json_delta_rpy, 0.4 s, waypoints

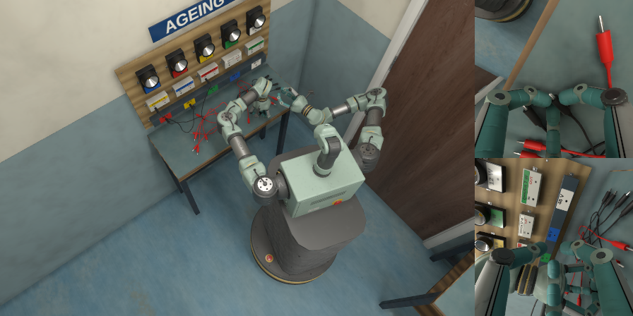R 574 -83 934, 89 45 0, -11 22 -97, 22, tips 0 -19 146, 16 9 147, -17 9 146. L 568 31 798, 1 0 -100, 13 99 0, 10, tips 0 16 132, 9 -7 131, -9 -6 130. Base. Camera -379 426 2298, 44 -11 -89, -31 -95 -3

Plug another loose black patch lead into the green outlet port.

{"right": {"position": {"x": 0.8, "y": -0.3, "z": -0.5}, "rotation": {"roll": -0.1, "pitch": -0.1, "yaw": -0.1}, "thumb": {"thumb_x": 0.0, "thumb_y": -0.1, "thumb_z": 0.0}, "index": {"index_x": -0.3, "index_y": 0.1, "index_z": -0.2}, "middle": {"middle_x": -0.1, "middle_y": 0.1, "middle_z": 0.0}}, "left": {"position": {"x": 0.0, "y": 0.0, "z": 16.0}, "grip": 0.00, "thumb": {"thumb_x": 0.0, "thumb_y": -4.4, "thumb_z": -2.2}, "index": {"index_x": -2.6, "index_y": 4.2, "index_z": -2.3}, "middle": {"middle_x": 0.5, "middle_y": 2.5, "middle_z": -0.1}}, "base": {"forward": -0.1, "left": 0.3, "turn_left": 0.0}}
